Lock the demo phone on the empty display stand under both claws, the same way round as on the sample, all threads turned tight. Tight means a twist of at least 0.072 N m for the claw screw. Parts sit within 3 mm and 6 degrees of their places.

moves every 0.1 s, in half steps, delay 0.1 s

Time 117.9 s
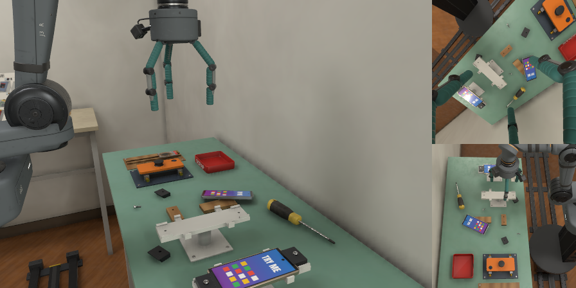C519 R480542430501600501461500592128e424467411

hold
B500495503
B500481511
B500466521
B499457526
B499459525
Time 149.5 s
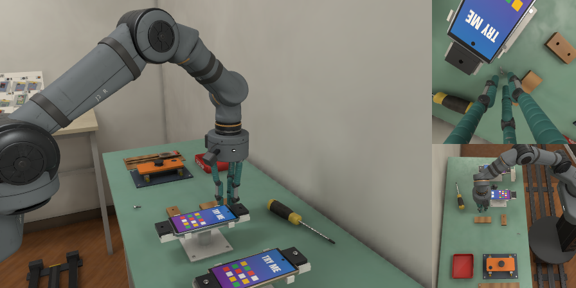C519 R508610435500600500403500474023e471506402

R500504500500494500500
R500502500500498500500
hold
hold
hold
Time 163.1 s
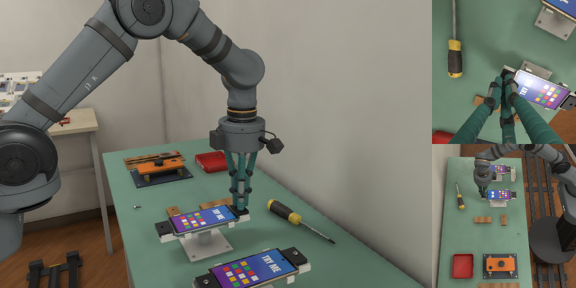C519 R515597416500600500485500401008e471495389

R498498498498572500500
R495498497500544500500
R493500497
R496502499500502500500
R498504500
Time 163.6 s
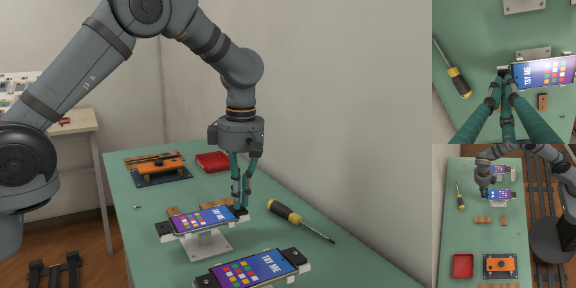C519 R514597415500600501446500416008e470494388

R500506500
R500506500500506500500
R500502500498544500500
R500502502498584500500
R500502502500604498500
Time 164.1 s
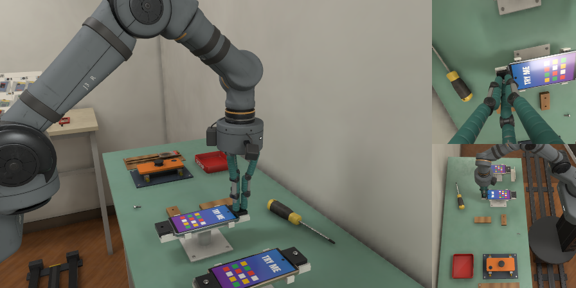C519 R514598415500600500428500430008e470495389

R500500502500606498500
R500500502500606500500
R500500502500606500500
R500500502500606498500
R500500502500606498500
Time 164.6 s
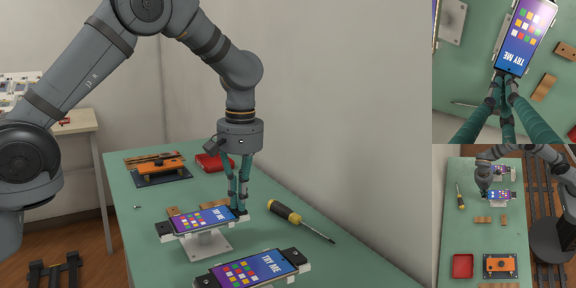C519 R514598415500600500403500523008e470493390

R500500502500606498500
R500500502500606500500
R500500502500606500500e502502498
R500500502500608498500
R500500502500608498500
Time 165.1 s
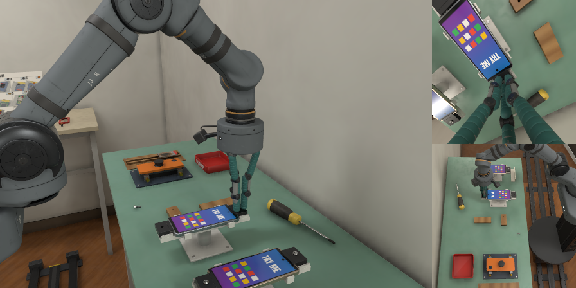C519 R514598415500600500468500595008e470493391

R500500502500606498500
R500500502498604498500
R500500502500608500500
R500500502500608500500
R500500502500606498500
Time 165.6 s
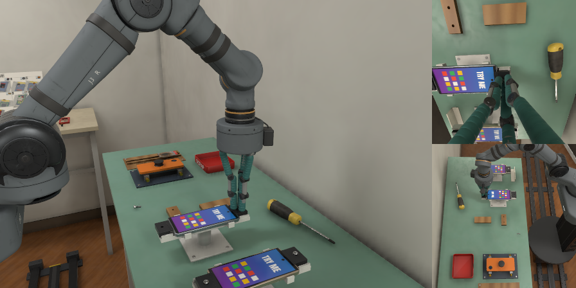C519 R514598415500600500563500577008e470492392

R500500502498606498500
R500500502498606500500
R500500502500606500500
R498500502500606498500
R498500502498606498500
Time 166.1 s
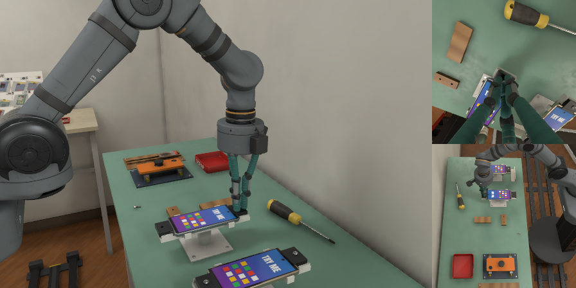C519 R514598415500600500599500487008e470491394

R498500502498606500500
R500500502500606500500e500500502
R498500502500598500500
R498500502500562500500
R498500502498522500500
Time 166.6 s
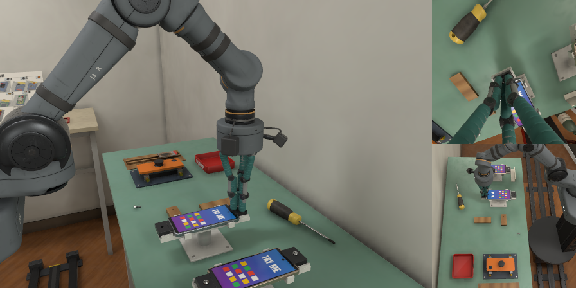C519 R514598415500600500549500413008e470490395

hold
R498500502500500500500
hold
hold
R498500502500500500510
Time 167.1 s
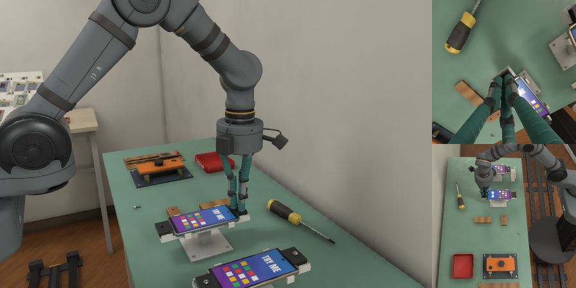C519 R514598415500600500544500410008e470490396

R498500502500492500506
R500500502500448502500
R502502500500404502500
R502502498502384502500
R498502498502382502500
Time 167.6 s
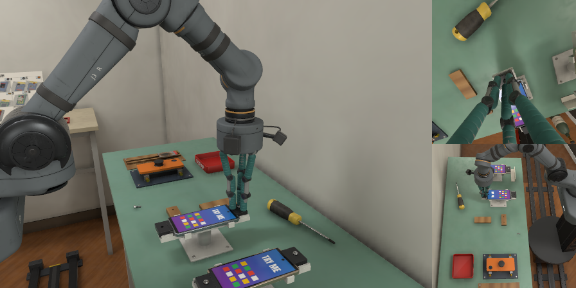C519 R514598416500600500581500441014e470491395

R498502498500382500500
R500502500500382500500
R500502498500382502500
R500502498500380502500
R500502498500382502500e502508488
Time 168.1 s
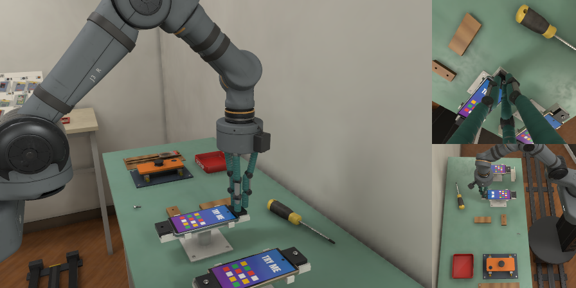C519 R514598416500600500588500547014e470491393

R500502498500380502500
R500502498502382502500
R500502500502380502500
R498502502500382502500
R500502500500380502500
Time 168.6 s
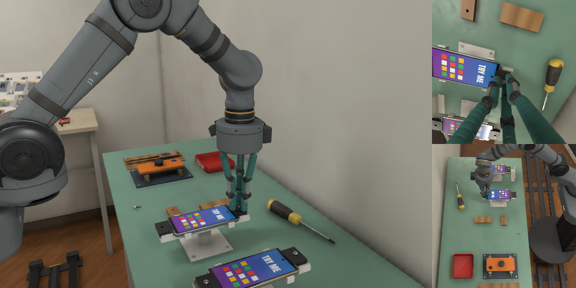C519 R514598415500600500495500600014e470493391

R500502500500380502500
R500502500500382500500
R500502500500382500500
R500502498500382502500
R500504498500382502500
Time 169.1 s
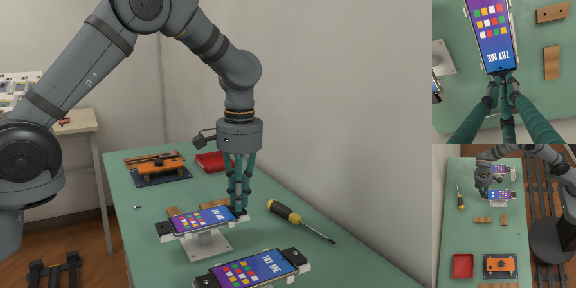C519 R513598416500600500408500539014e470494390

R502502498500380502500
R500504500500380502500
R498504502500390500486
R498504500500432500500
R498504500500484500500
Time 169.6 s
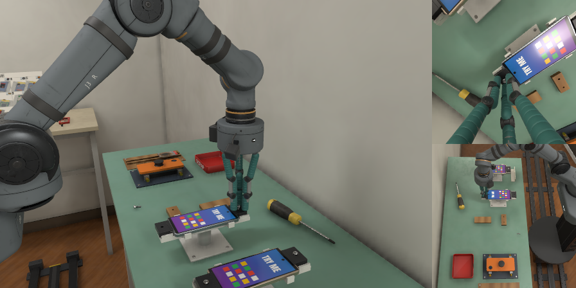C519 R514598415500600500420500440011e470494389

R500502500500546500500
R500502502498596500500e502506500
R500502502498618500500
R500502502500620498500
R500502502500620498500
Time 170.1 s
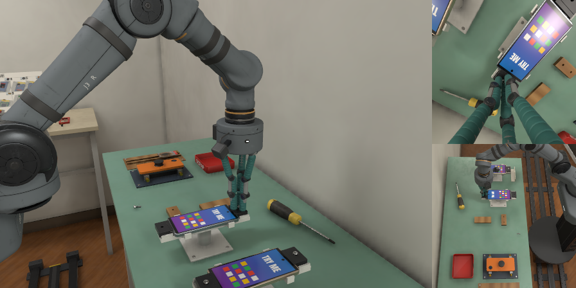C519 R514598415500600500400500500008e470494389

R500502502500620500500
R500502502500618500500
R500502502500618500500
R500502502500618500500
R500502502498620498500
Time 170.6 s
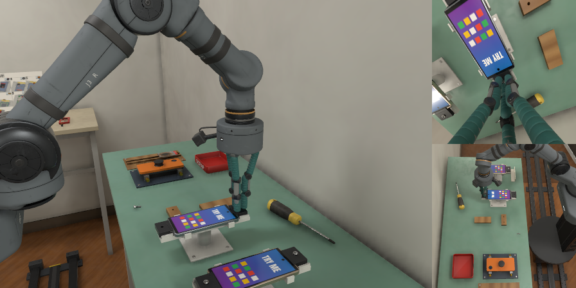C519 R514598415500600500457500590008e470493390

R500502502498620498500
R500502502498618500500
R500502502498618500500
R500502502498620498500
R500502502498618498500
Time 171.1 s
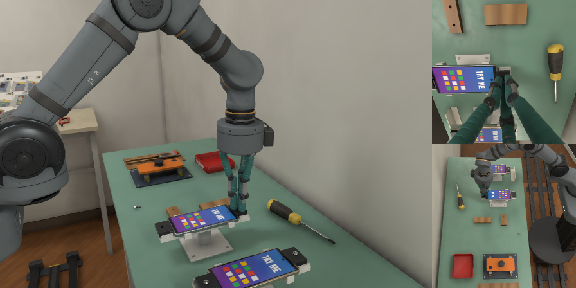C519 R514598415500600500563500578008e470492392

R500502502498620500500
R500502502500620500500
R498502502500618498500
R498502502498618498500
R498502502498618500500e501502504
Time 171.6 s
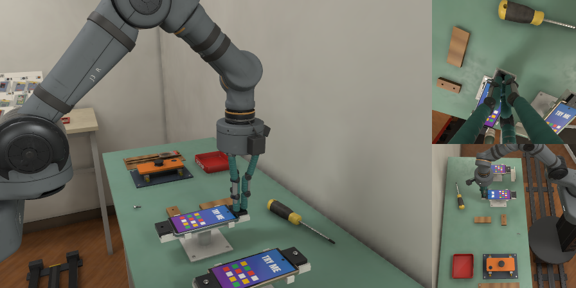C519 R514598415500600500597500477008e470491394

R498502502498620500500
R498502502498610500500
R498502502498568500500
R498502502498526500500
hold
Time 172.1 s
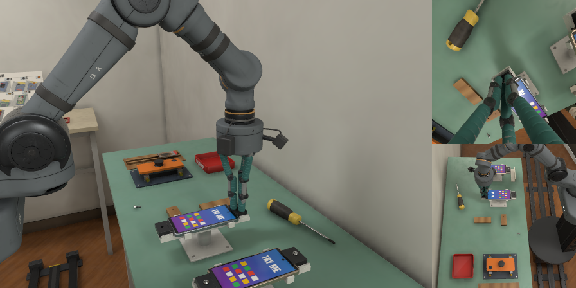C519 R514598415500600500545500411008e470490395

hold
R498502502500500502510
R498502502500492502506
R500502502500450500500
R500502502500404500500
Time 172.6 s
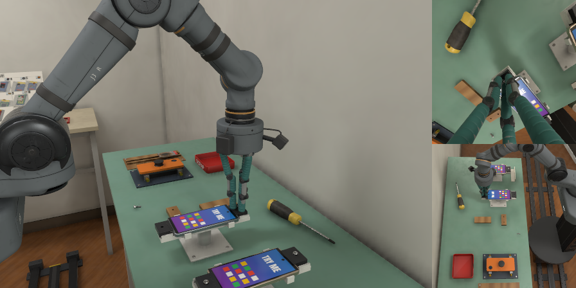C519 R514598415500600500550500413014e470491395

R500504500500382502500
R500504500500380502500
R498504500500380502500
R496504499500380502500
R496504499500378502500
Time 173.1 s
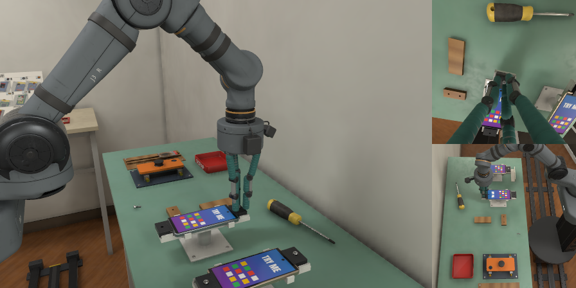C519 R514598416500600500600500503014e470491394

R500502498500380502500
R502502498500382502500
R502502498500382500500
R498504500502380502500
R496504501500380502500
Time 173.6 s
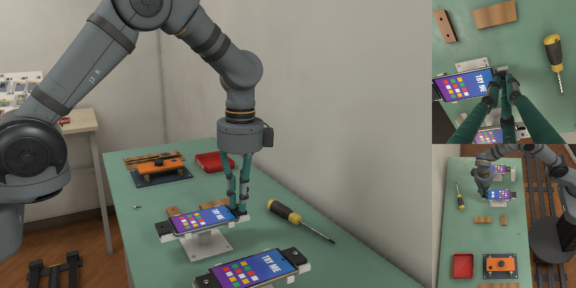C519 R514598415500600500539500592014e470492392

R498504500500380502500
R498504500500382502500e502510489
R498504500500382502500
R498504498500382502500
R498504498500380502500
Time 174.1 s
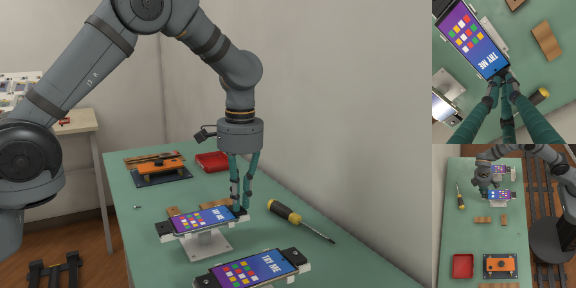C519 R514598416500600500434500575014e470494390

R500504498500380500500
R502504498500382500500
R502504498500382502500
R502504500500380502500
R500504502500388500486
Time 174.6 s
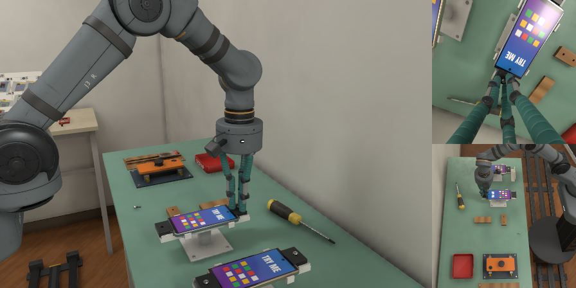C519 R514598415500600500404500473014e471494389

R498504502500432500500
R498504500500486500500
R500502500500546500500
R500502502498594500500
R500502502498618500500
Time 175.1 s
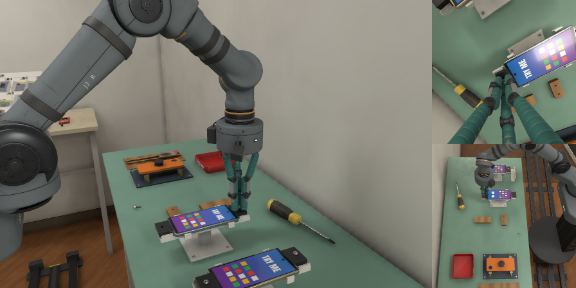C519 R514598415500600500410500457008e470494389

R500502502500622498500
R500502502500620498500e500502500
R500502502500620500500
R500502502500622500500
R500502502500622500500
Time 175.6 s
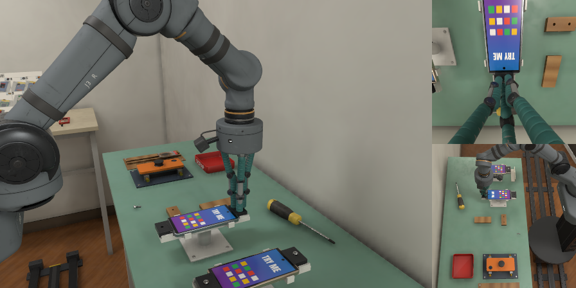C519 R514598415500600500422500563008e470494390

R500502502500620498500
R500502502498622498500
R500502502498622500500
R500502502500620500500
R500502502498620498500
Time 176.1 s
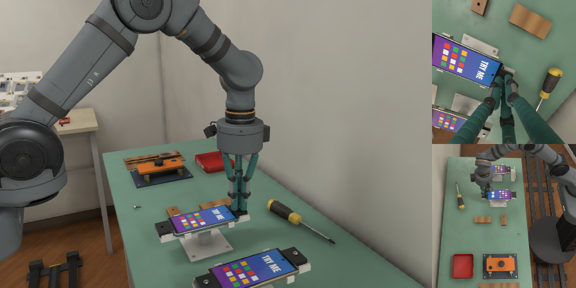C519 R514598415500600500523500597008e470492391

R500502502498620498500
R500502502498620498500
R500502502498620498500
R500502502500622498500
R500502502500620500500e500500500
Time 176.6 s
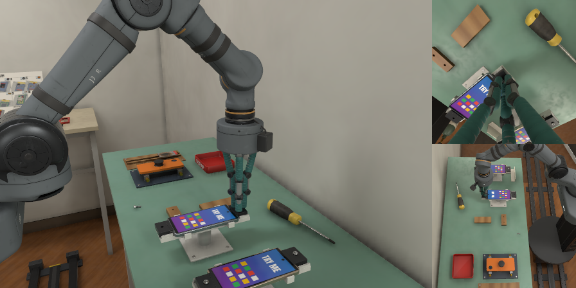C519 R514598415500600500598500522008e470491394

R498502502498620500500
R498502502498620500500
R498502502498620498500
R498502502498612500500
R500502502500570500500
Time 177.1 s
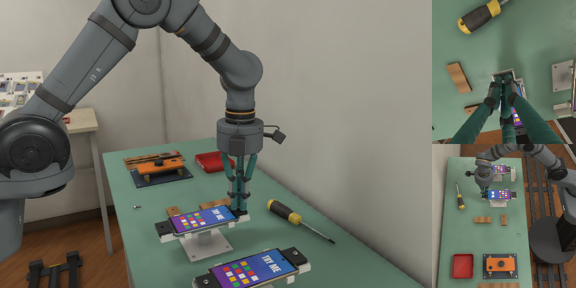C519 R514598415500600500562500422008e470491395

R500502502500526500500
hold
hold
R498502502500500500510
R498502502500492500506
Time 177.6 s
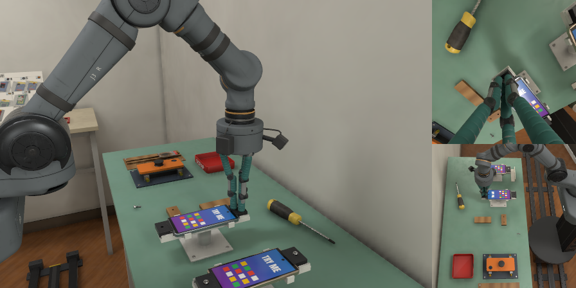C519 R514598415500600500545500411008e470490395

R500502502500450502500
R500502502500406502500
R500504502500386502500
R498504502500382500500
R498504500502380500500
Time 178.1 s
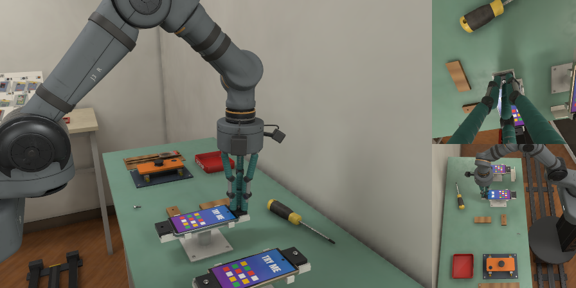C519 R514598415500600500592500460014e470491395

R496504499500380502500
R498502498500380502500
R500502498500380502500
R502502498500380502500e504508487
R502502498500382500500
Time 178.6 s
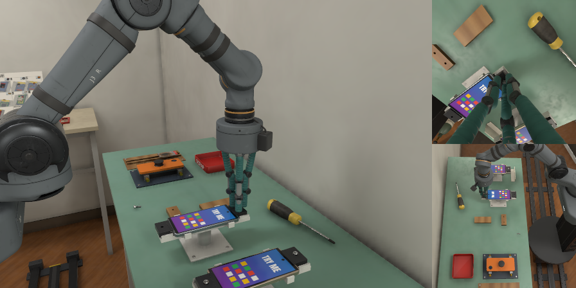C519 R513598416500600500575500566014e470492392

R500504498502382502500
R498504500502380502500
R496504503500380502500
R498504502500380500500
R500504500500382500500
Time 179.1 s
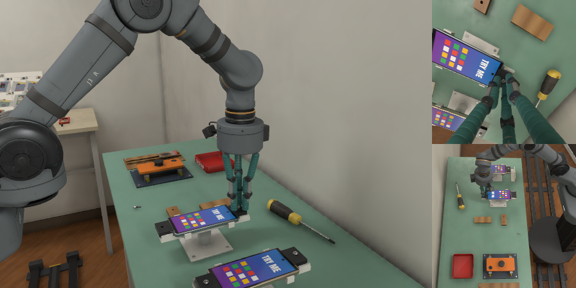C519 R514598416500600500474500597014e470493391

R498504498500380502500
R500504498500380502500
R502504498500380502500
R506504497500380500500
R502504500500380500500
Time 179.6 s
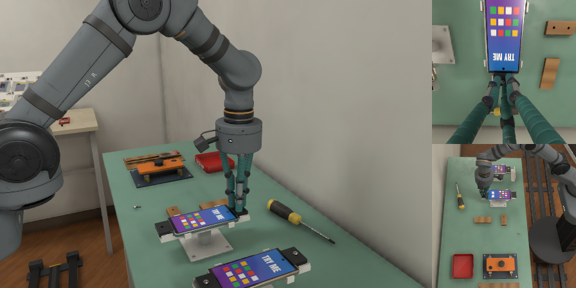C519 R514598415500600500402500518014e470494389

R496504503500380502500
R498504502500390502486
R498504502500430502500
R500504502500484500500
R500502502500546500500
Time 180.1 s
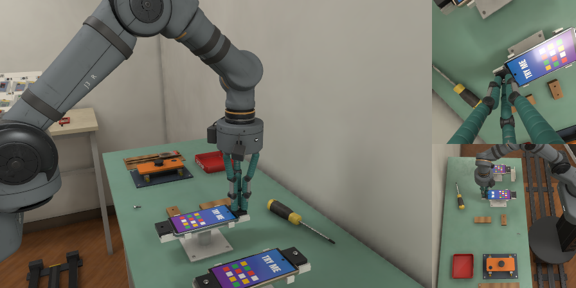C519 R514598415500600500422500437009e470494389

R500502502498596498500e498502500
R500502502498618498500
R500502502500622500500
R500502502500622500500
R500502502500620500500
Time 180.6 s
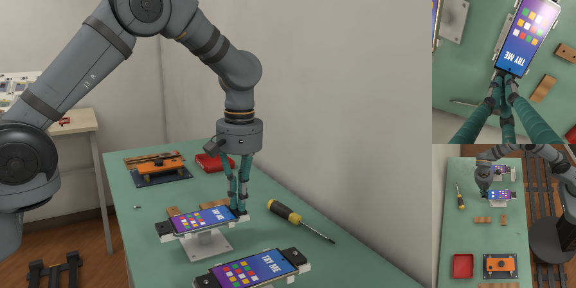C519 R514598415500600500403500523008e470494390

R500502502500620500500
R500502502498620500500
R500502502498620498500
R500502502500620498500
R500502502500620498500
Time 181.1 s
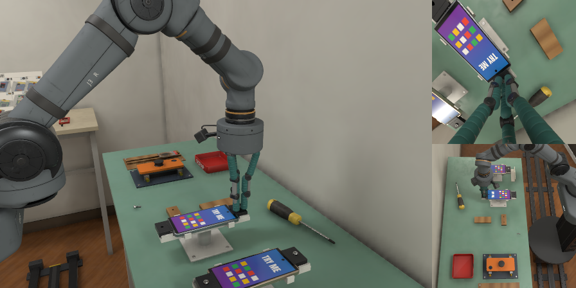C519 R514598415500600500478500597008e470493391

R500502502498622500500
R500502502498620500500
R500502502498620498500
R500502502498620498500e499500504
R500502502498620500500
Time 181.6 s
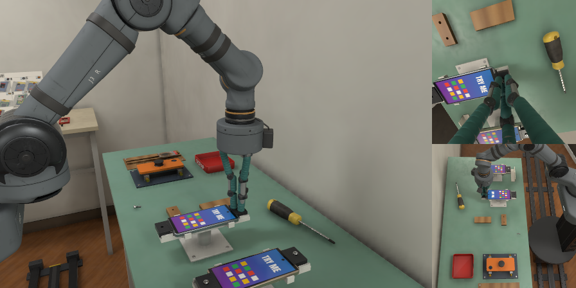C519 R514598415500600500579500561008e470492393

R500502502500618500500
R498502502500618498500
R498502502500618498500
R498502502498620500500
R498502502498618500500
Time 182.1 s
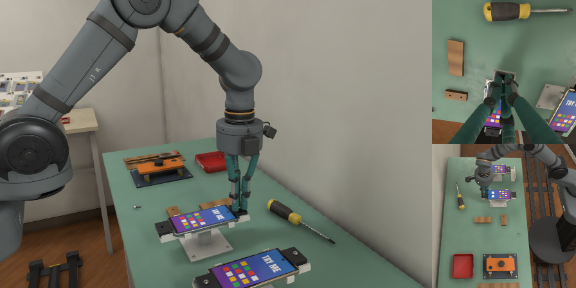C519 R514598415501600501590500456008e470491394

R498502502498612500500
R498502502498570500500
hold
R498502502500504502500
hold
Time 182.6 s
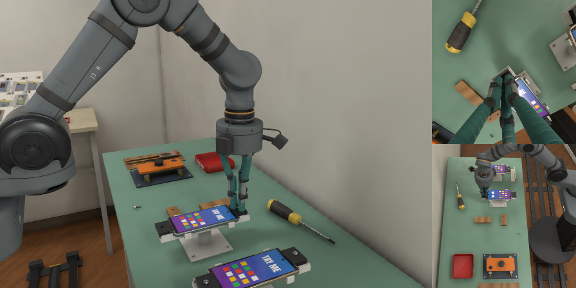C519 R514598415500600500545500411008e470490396

hold
R498502502500500500510
R498502502500492500506
R498502502500452500500
R500502502500406502500
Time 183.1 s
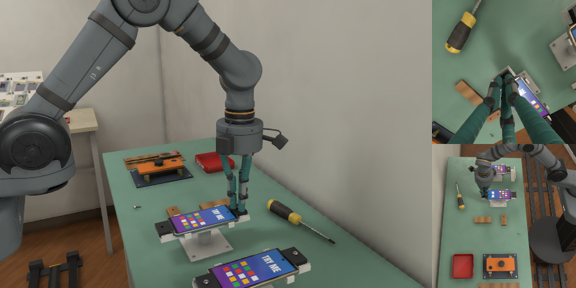C519 R513598415500600500550500414014e469490395

R500504502500384502500
R500504500500382502500
R498504500500382502500e504508487
R498504500500382502500
R498502498500380502500
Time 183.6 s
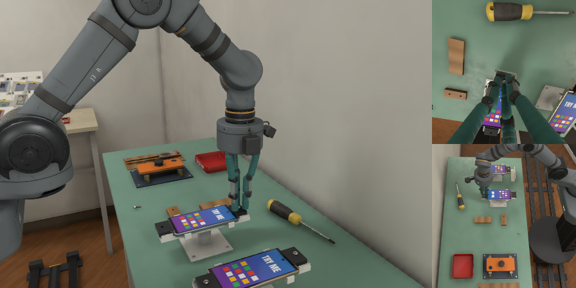C519 R514598416500600500600500502014e470492393

R498504498500382502500
R500502498500382500500
R502502498502384502500
R500504498500382502500
R500504500500382502500
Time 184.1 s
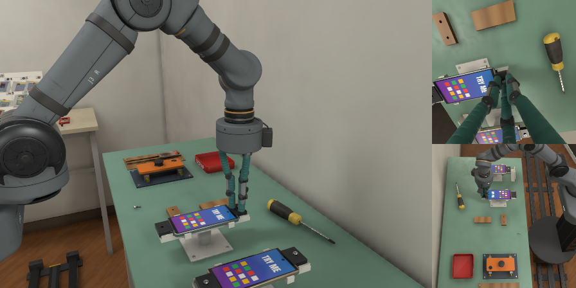C519 R514598415500600500543500590014e470492392

R498504500500384502500
R496504501500382502500
R496504499500382502500
R498504498500384502500
R500504498500384502500
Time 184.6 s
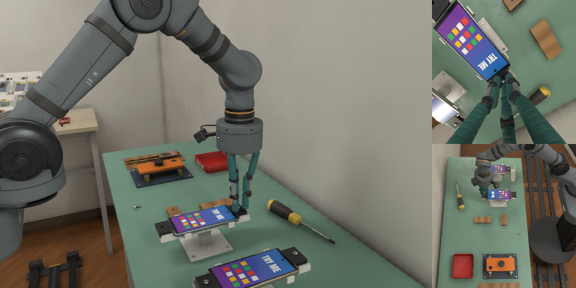C519 R513598415500600500438500579014e470493390

R504502499500382500500
R504504501500382500500
R500504502500382500500
R500504500500384502500e501510492
R500504500500382502500
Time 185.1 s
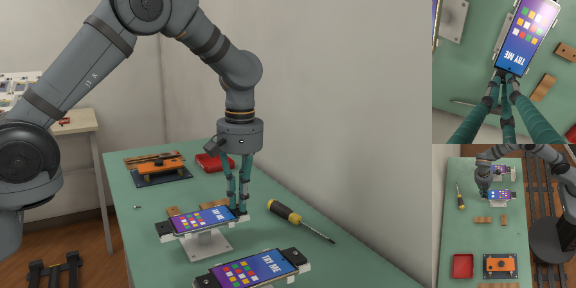C519 R514598415501600500402501479014e470494389

R500504500500382502500
R496504501500384502500
R496504501500384502500
R498504498500392500500
R500504500500432500500
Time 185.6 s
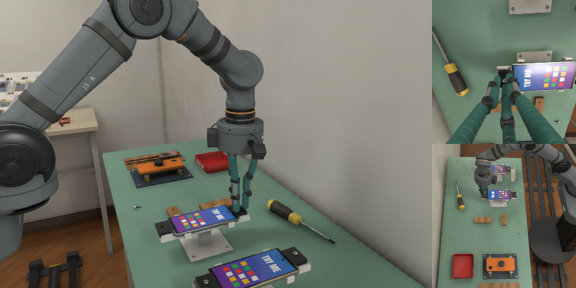C519 R513598415500600500474500404014e470495388

R502504500500474500500
R502504500500496500500
hold
R502502500500502500493
R502502500500502500493
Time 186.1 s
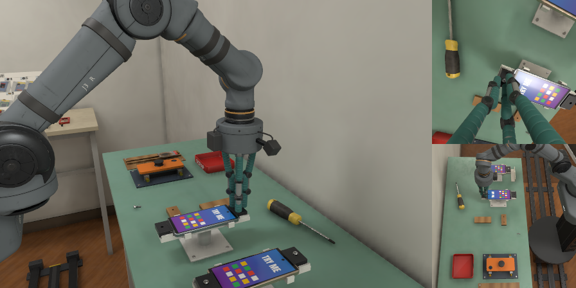C519 R513598415500600500495500400014e470495388

R502504500500510500493
R502502500500550498495
R500502500500594498495
R500502502500614500500
R500502502498620500500
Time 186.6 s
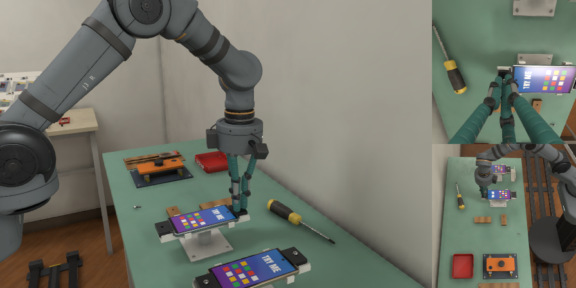C519 R514598415500600501441501420008e470494389

R500502502498620500500
R500502502500618500500
R500502500500618498500e500502500
R500502502498618498500
R500502502498618500500
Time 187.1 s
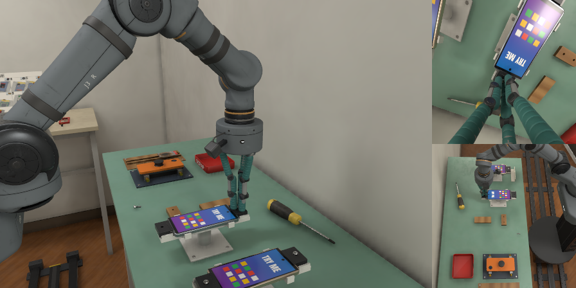C519 R514598415501600500402501518008e470494389

R500502502500618500500
R500502502500618500500
R500502502500616498500
R500502502500618498500
R500502502498618498500
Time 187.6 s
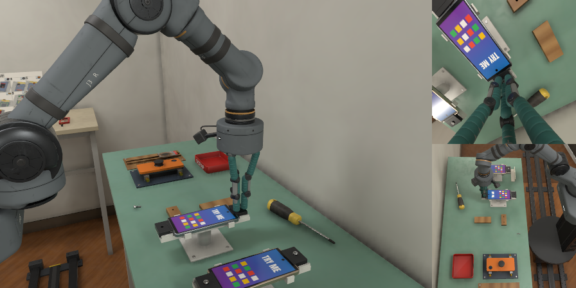C519 R514598415500600500472500596008e470493391

R500502502498618500500
R500502502498618500500
R500502502498618498500
R500502502498618498500e500500502
R500502502500618498500
